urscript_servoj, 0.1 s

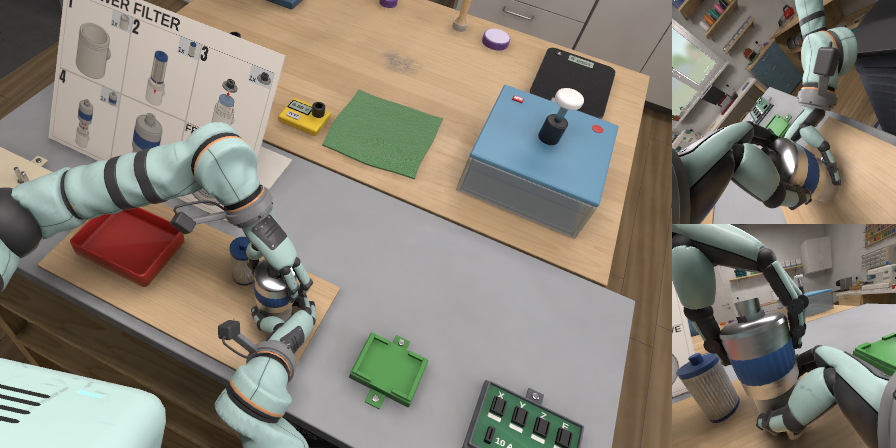R joints 32 6 -44 113 3 -89 139, 496 62 30, 50 69 -53, 81 -58 0, 44, tips 12 7 105, 18 62 105, 3 64 106. L joints 71 44 -43 94 -111 95 114, 491 65 97, 0 0 -100, 10 100 0, 52, tips 13 -7 105, 18 -72 105, 3 -72 105. Torso joints 220. Base. Camera 126 -155 778, 58 22 -78, 47 -88 10
servoj([0.5667, 0.1012, -0.7692, 1.9697, 0.0581, -1.5621, 2.4223]) # right
rq_move(115) # right
set_thumb([0.012, 0.007, 0.105]) # right
set_index([0.018, 0.062, 0.105]) # right
set_middle([0.003, 0.064, 0.106]) # right
servoj([1.2383, 0.7704, -0.7423, 1.6447, -1.9429, 1.6653, 1.9855]) # left
rq_move(90) # left
set_thumb([0.013, -0.007, 0.105]) # left
set_index([0.018, -0.072, 0.105]) # left
set_middle([0.003, -0.072, 0.105]) # left
set_torso([0.220])
set_base([0.000, 0.000, 0.0000])

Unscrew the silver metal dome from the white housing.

servoj([0.5664, 0.1018, -0.7710, 1.9607, 0.0551, -1.5576, 2.4252]) # right
rq_move(162) # right
set_thumb([0.012, 0.039, 0.098]) # right
set_index([0.017, 0.042, 0.099]) # right
set_middle([0.003, 0.052, 0.103]) # right
servoj([1.2495, 0.7665, -0.7515, 1.6240, -1.9249, 1.6795, 1.9360]) # left
rq_move(129) # left
set_base([0.000, 0.000, -0.0002])
